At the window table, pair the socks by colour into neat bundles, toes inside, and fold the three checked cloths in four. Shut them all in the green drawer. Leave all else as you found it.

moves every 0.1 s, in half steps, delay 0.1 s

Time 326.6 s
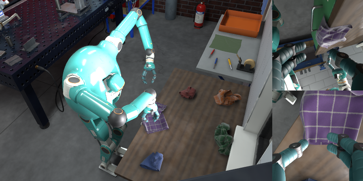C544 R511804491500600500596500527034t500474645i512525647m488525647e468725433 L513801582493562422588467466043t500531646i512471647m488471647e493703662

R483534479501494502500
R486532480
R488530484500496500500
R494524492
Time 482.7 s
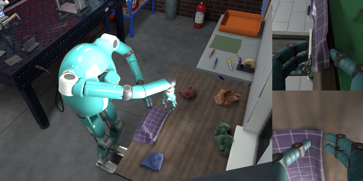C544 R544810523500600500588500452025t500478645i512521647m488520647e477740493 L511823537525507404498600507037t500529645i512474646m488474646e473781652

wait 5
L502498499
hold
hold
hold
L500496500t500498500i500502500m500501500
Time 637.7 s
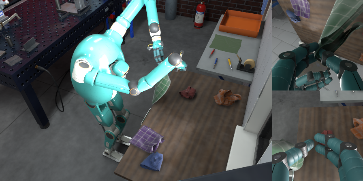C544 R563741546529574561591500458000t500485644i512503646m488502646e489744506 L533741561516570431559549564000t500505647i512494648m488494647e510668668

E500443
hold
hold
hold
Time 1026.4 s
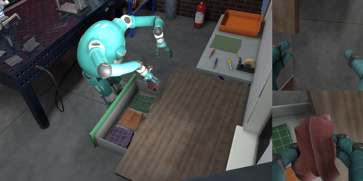C544 R523809581553585505570460441031t500474645i512522646m488523647e444728530 L550805664525595483413530539099t500558646i512442647m488443647e538764747

R452532505496498495500
R454534506
R470544501498500496500
R485552496
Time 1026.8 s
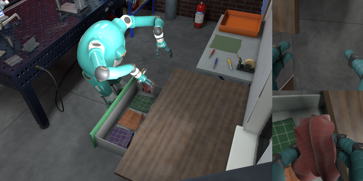C544 R513816582555584503569457443031t500474645i512522646m488523647e439732528 L550805664525595483413530539099t500558646i512442647m488443647e538764747

R490558494
R494556492
R494558492497500499500e509536500
R495556494e512532501
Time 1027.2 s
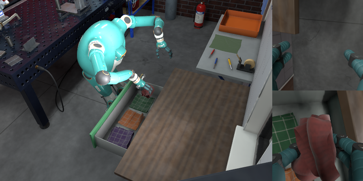C544 R511828580556583503569456443031t500474645i512522646m488523647e439740527 L550805664525595483413530539099t500558646i512442647m488443647e538764747

R505552491
R515546490
R520544491
R520542491
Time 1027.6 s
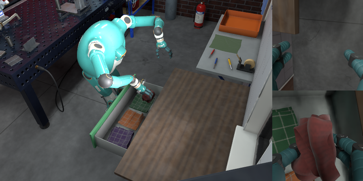C544 R512840578556583502569455443031t500474645i512522646m488523647e442748528 L550805664525595483413530539099t500558646i512442647m488443647e538764747

R520544491
R520542491
R520540491e518524509
R522536490e517518508
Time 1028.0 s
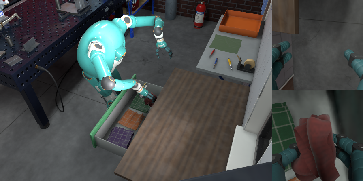C544 R517849576556583502569455443031t500474645i512522646m488523647e446754529 L550805664525595483413530539099t500558646i512442647m488443647e538764747

R524530489e517516508
R524526489e515514508
R525520488e515512508
R525522488e515512508
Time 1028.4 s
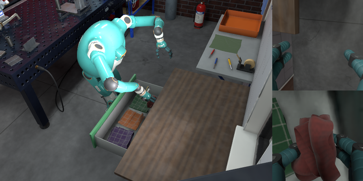C544 R522855574556583502569455443031t500474645i512522646m488523647e449758531 L550804664526595483413530539099t500558646i512442647m488443647e538764747

R525524488e515514508
R525520488e516512510
R522520490e516512510
R518518491e512510507
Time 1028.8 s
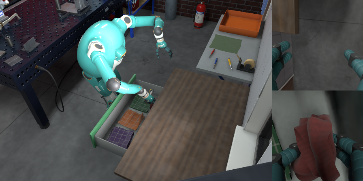C544 R528860571556583502569455443031t500474645i512522646m488523647e453761533 L550805664525595483413530539099t500558646i512442647m488443647e538764747

R514518493e510510506
R513516494503500501500
R511514495
R511514495
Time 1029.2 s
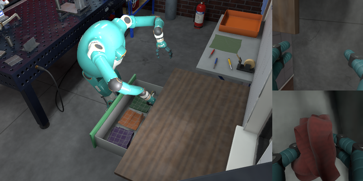C544 R531864570556583503569456443031t500474645i512522646m488523647e456763535 L550805664525595483413530539099t500558646i512442647m488443647e538764747

R509512496
R507508497
R504504498
hold
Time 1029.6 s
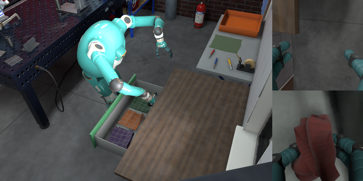C544 R533866569556583503569456443031t500474645i512522646m488523647e457765536 L550805664525595483413530539099t500558646i512442647m488443647e538764747

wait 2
Ri500500501
Rt500499500i500502500m500501500
Rt500494500i500508500m500507500
Rt500490500i500512500m500512500
Rt500490500i500511500m500511500
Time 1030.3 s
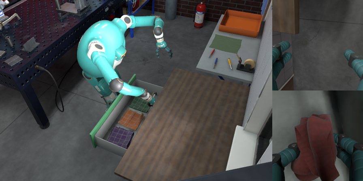C544 R533866569556583503569456443039t500471645i512527647m488527647e457765536 L550805664525595483413530539099t500558646i512442647m488443647e538764747

Rt500493500
Rt500497500
hold
Rt500497500i500503500m500502500
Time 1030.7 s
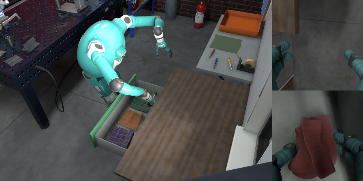C544 R533866569556583503569456443055t500464645i512535647m488536647e457765536 L550805664525595483413530539099t500558646i512442647m488443647e538764747

R498500501t500496500m500502500
Rm500502500
R498498501t500494500i500503500m500503500
hold
Rt500492500i500504500m500504500
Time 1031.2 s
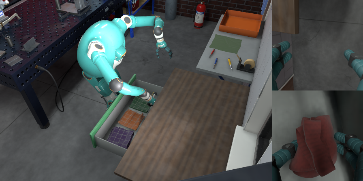C544 R532866569556583503569456443062t500460645i512538647m488538647e457765536 L550805664525595483413530539099t500558646i512442647m488443647e538764747

R500498500
Rt500490500i500505500m500505500
Rt500493500i500503500m500503500
R497500499t500490500i500505500m500505500
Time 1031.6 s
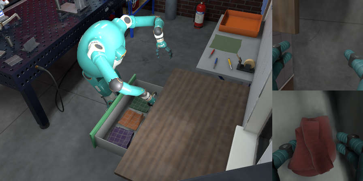C544 R532865569556583503569456443071t500455645i512543647m488542647e457764536 L550805664525595483413530539099t500558646i512442647m488443647e538764747

R498500501i500503500m500503500
R498500501497500499500t500490500i500505500m500505500
Rt500491500
R498502501t500490500i500504500m500505500
